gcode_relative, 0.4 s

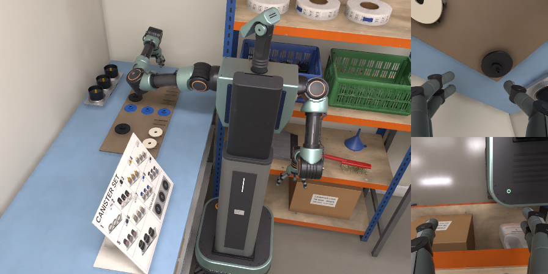R 149 -259 528, 0 0 -100, 0 100 0, 126, tips 0 -75 146, 12 74 147, -12 74 147. L 499 588 947, 27 18 -95, -54 84 1, 76, tips 0 47 146, 12 -46 146, -12 -45 147. Base. Camera -1307 18 2070, 75 10 -66, 17 -99 3

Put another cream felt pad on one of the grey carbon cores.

T2 G91 G1 X-20.4 Y-89.0 Z-13.8 A0.1 B0.5 C-9.9 S76.0
